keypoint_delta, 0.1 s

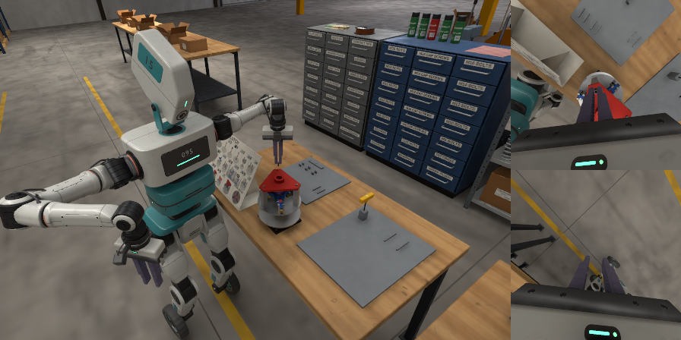R -343 761 563, 0 100 0, -96 0 27, 30. L 70 730 1157, 1 100 1, 99 -1 -12, 8. Base. Camera 1789, -3 56 83, 100 5 0

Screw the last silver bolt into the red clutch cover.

R500500500 L497505496492500502507500500 B500500500
